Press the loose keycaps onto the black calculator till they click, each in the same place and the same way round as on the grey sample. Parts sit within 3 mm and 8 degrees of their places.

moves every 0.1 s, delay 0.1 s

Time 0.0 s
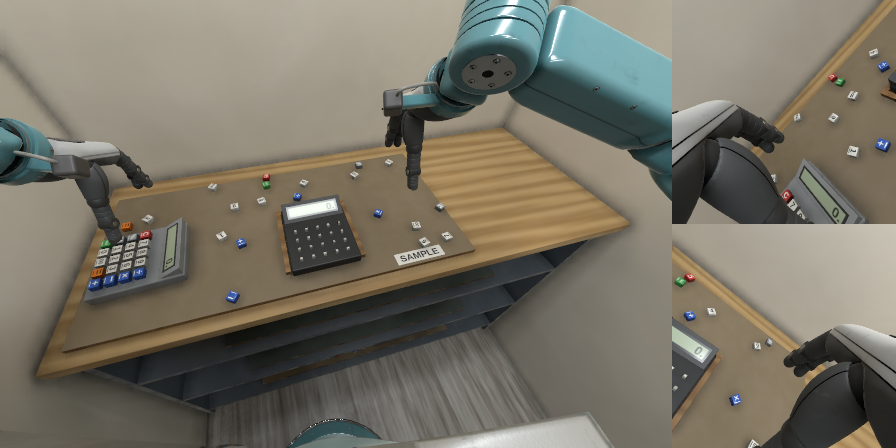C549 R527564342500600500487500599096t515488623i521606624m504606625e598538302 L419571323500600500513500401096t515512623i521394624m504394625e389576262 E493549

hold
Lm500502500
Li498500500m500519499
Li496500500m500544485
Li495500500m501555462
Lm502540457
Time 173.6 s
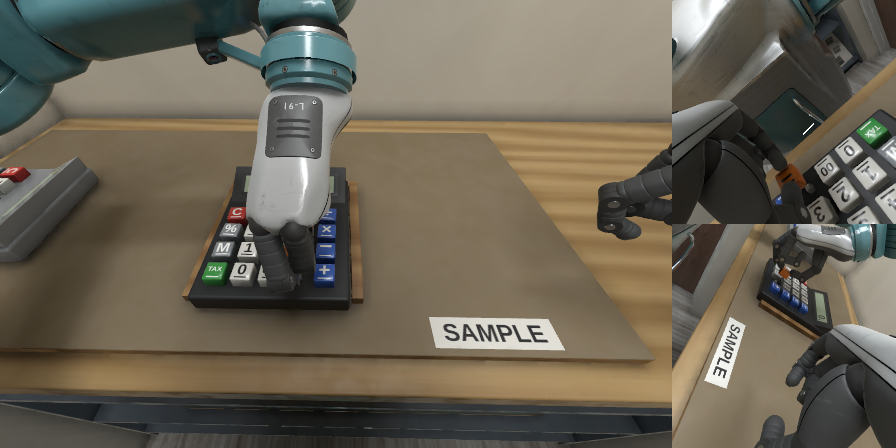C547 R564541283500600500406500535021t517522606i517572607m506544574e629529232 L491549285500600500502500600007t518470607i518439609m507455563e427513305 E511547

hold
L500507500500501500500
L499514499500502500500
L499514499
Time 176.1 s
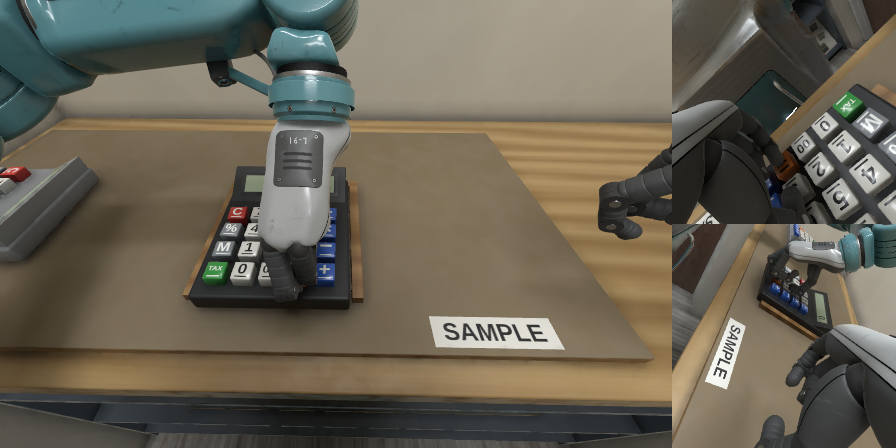C547 R564541283500600501406500535021t517522606i517572607m506544574e629529233 L491556289501600508504492600012t517473607i518435605m506457573e426515305 E511547

hold
Li498498505
L500502503t500507500i497490505
L500493503t498512501i496481505
L498485502501497500500t498514507i496472511
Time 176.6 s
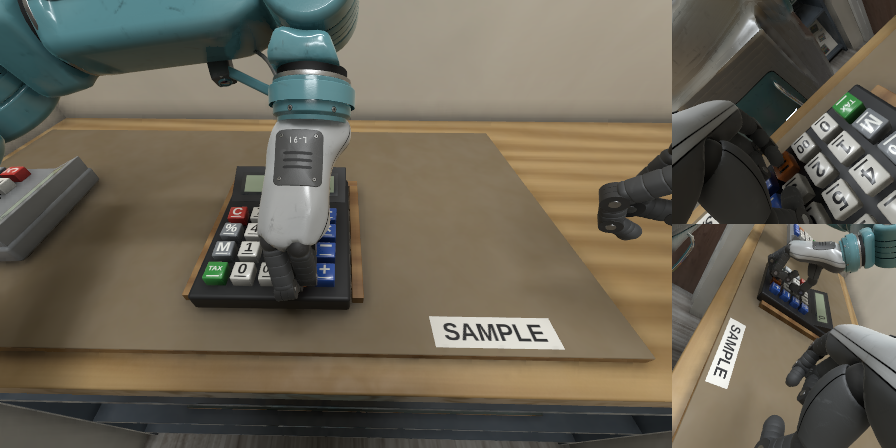C547 R564541283500600500406500535021t517522606i517572607m506544574e629529233 L491555289501600508504492600018t517477607i517432607m507457574e427514305 E511547

L495480500500492500500t498511507i497476509m500500501
L487473502500483500500i500496505e479485490
L479465506499472500500t499503502i502507500e465482483
L473463507499464500500t500501502i502509499e454485478
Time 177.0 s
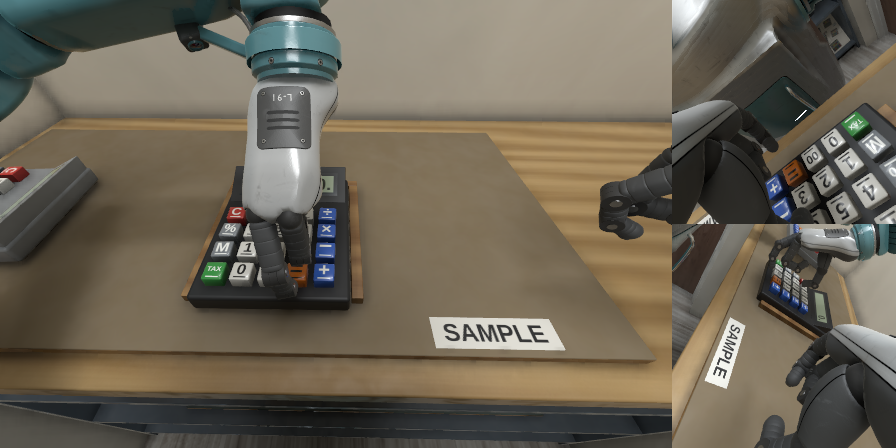C547 R563541282500600500406500535021t517522606i517572607m506544574e629529232 L487545290499600508486492599042t515490614i514409617m506457574e418509301 E511547

L469468507498459499500e449492474
L467479508498457499500i500502500e447499471
L466491509498456499500e447507468
L466497508499456499500e449510464
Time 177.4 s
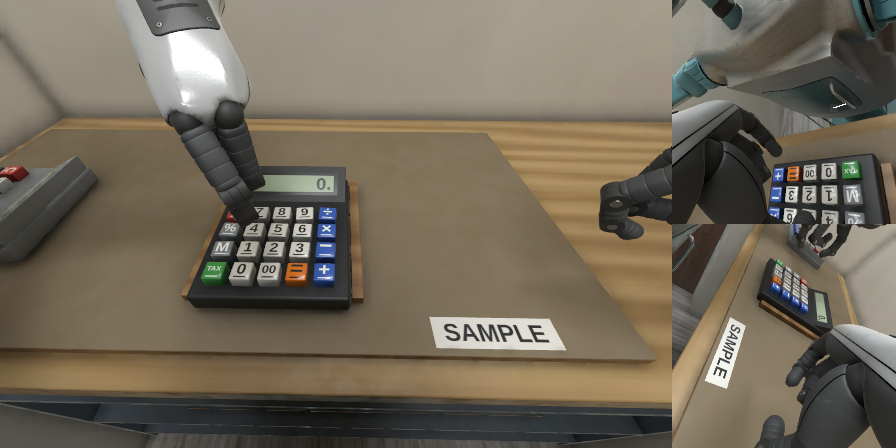C547 R563541282500600500406500535021t517522606i517572607m506544574e629529232 L474533293496600504432494573039t515490615i515415617m506457574e396508288 E511547

L466500507499457498500e454518465
L466500507499457498500e459524466
L466501507499456498500
L467500508500457498500
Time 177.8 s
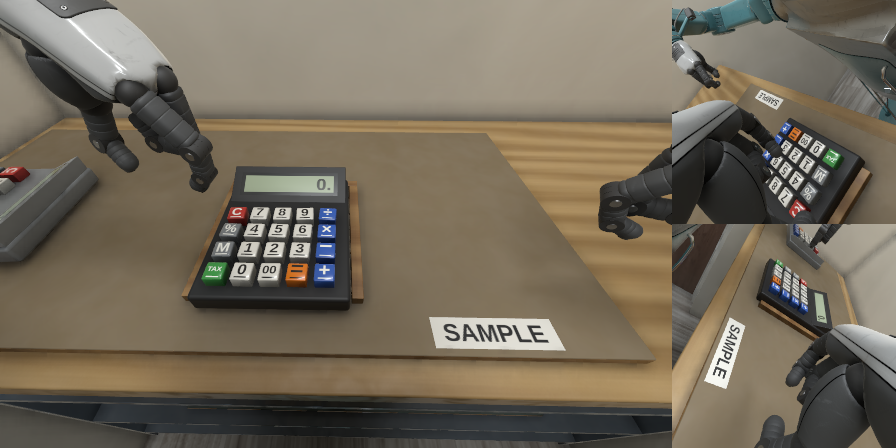C547 R564541282500600500406500535021t517522606i517572607m506544574e630529232 L459533296498600501402498518039t515490615i515416617m506457574e378517273 E511547

L469499507500460499500
L475500505500468499500
L484500503500479499500
L491500501500488500500
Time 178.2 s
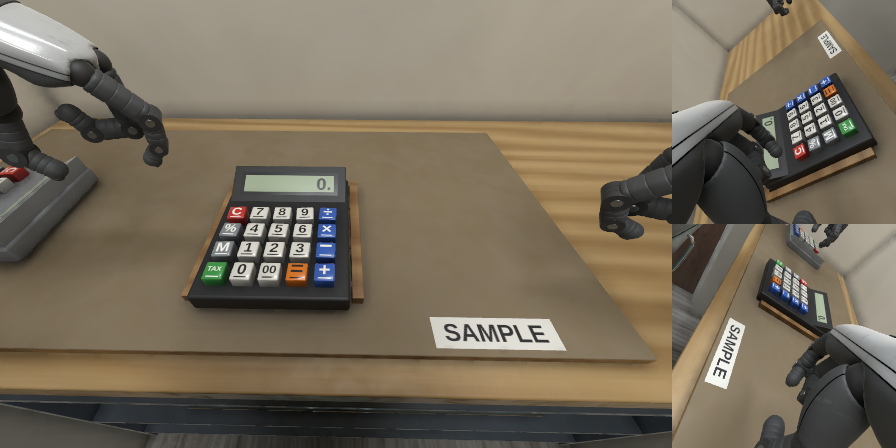C547 R563541282500600501406500535021t517522606i517572607m506544574e629529232 L447533299500600500406500466039t515490615i515416617m506457574e371523263 E511547

hold
hold
hold
hold
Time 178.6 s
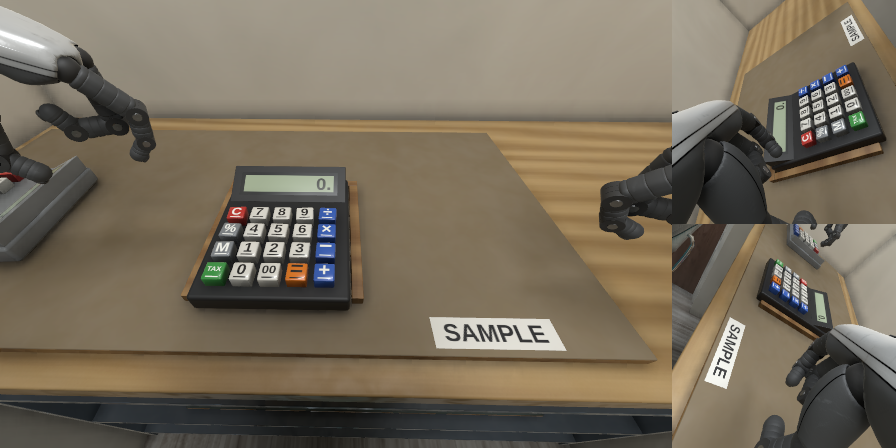C547 R563541282500600500406500535021t517522606i517572607m506544574e629529232 L446533299500600500409500459039t515490615i515416617m506457574e371524262 E511547

hold
hold
hold
hold
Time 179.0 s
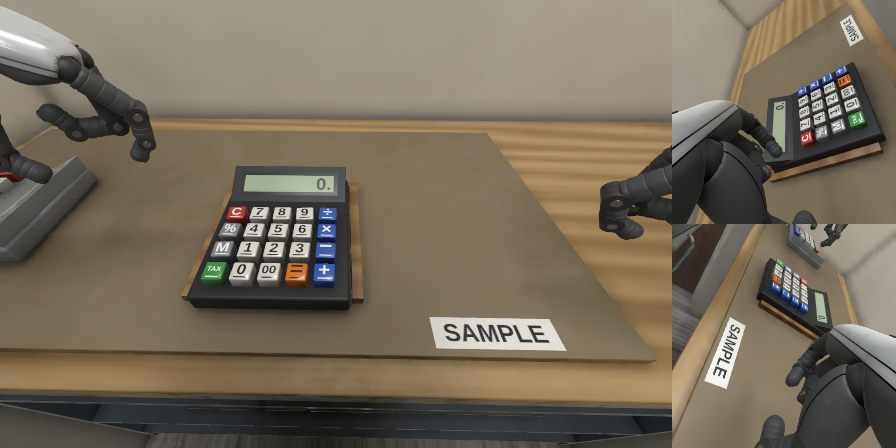C547 R563541282500600500406500535021t517522606i517572607m506544574e629529232 L446533299500600500409500459039t515490615i515416617m506457574e371524262 E511547

hold
hold
hold
hold
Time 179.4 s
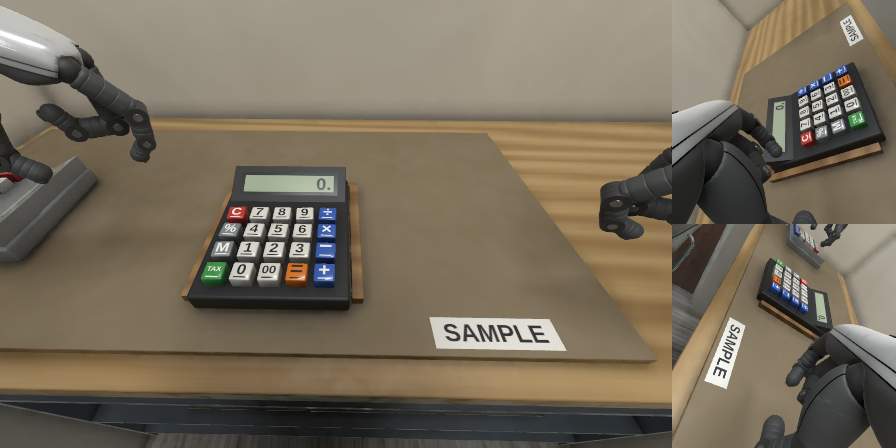C547 R563541282500600500406500535021t517522606i517572607m506544574e629529232 L446533299500600500409500459039t515490615i515416617m506457574e371524262 E511547

done
